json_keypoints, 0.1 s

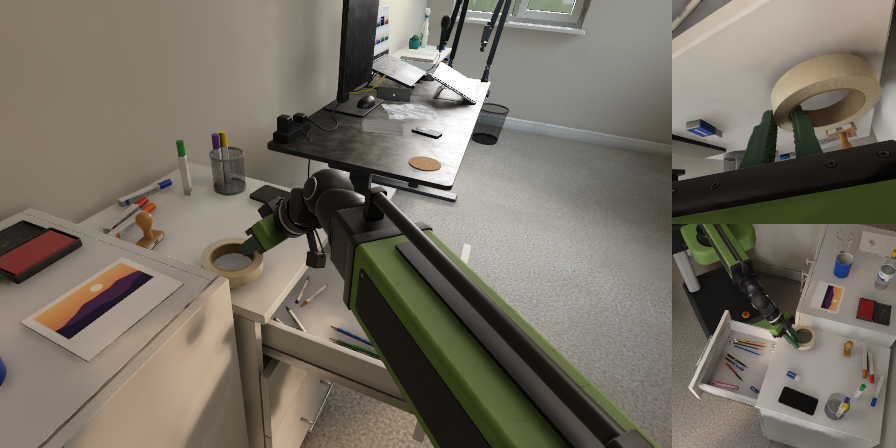R 769 95 760, 61 35 -71, -50 87 0, 19. Camera 153 202 1223, 76 -35 -55, -38 -92 6
{"arm": {"points": [696.2, 53.0, 845.6, 778.9, 77.6, 759.9, 759.2, 111.7, 759.8]}}

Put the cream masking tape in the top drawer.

{"arm": {"points": [679.7, 13.6, 861.9, 768.7, 53.5, 791.2, 758.7, 70.8, 791.3]}}
